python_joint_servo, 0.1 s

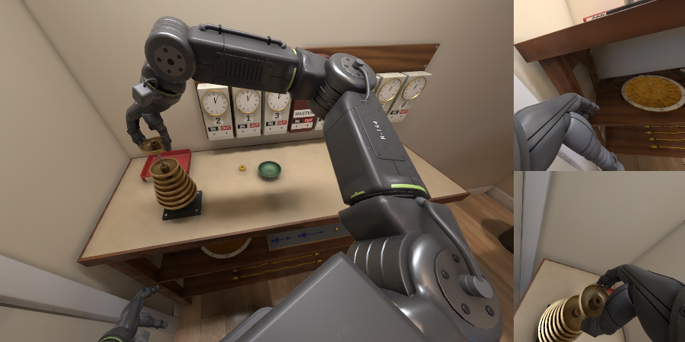R joints 111 36 -87 100 97 -66 31, 511 -28 1086, -6 8 -100, 77 64 0, 52, tips 13 7 104, 20 72 106, 5 72 105, -9 36 47, -18 35 43. L joints -28 21 -8 134 20 -59 31, 336 140 705, 1 -43 -90, -100 -5 2, 81, tips 13 10 103, 18 -89 104, 3 -89 105, -11 -90 102, -24 -88 86. Torso joints 637. Base. Head -33 44. Camera 121 -45 1311, 60 -40 -70, -55 -83 0
right.servo_j([1.939, 0.620, -1.524, 1.752, 1.685, -1.153, 0.538])
right.gripper.move(0.052)
right.move_thumb(0.013, 0.007, 0.104)
right.move_index(0.020, 0.072, 0.106)
right.move_middle(0.005, 0.072, 0.105)
right.move_ring(-0.009, 0.036, 0.047)
right.move_little(-0.018, 0.035, 0.043)
left.servo_j([-0.490, 0.364, -0.142, 2.338, 0.342, -1.029, 0.549])
left.gripper.move(0.081)
left.move_thumb(0.013, 0.010, 0.103)
left.move_index(0.018, -0.089, 0.104)
left.move_middle(0.003, -0.089, 0.105)
left.move_ring(-0.011, -0.090, 0.102)
left.move_little(-0.024, -0.088, 0.086)
torso.move(0.637)
base.move(0.000, 0.000, 0.000)
head.move(-0.585, 0.773)

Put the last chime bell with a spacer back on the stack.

right.servo_j([1.932, 0.616, -1.524, 1.763, 1.684, -1.147, 0.547])
right.gripper.move(0.038)
right.move_thumb(0.014, 0.024, 0.103)
right.move_index(0.019, 0.063, 0.105)
right.move_middle(0.005, 0.063, 0.104)
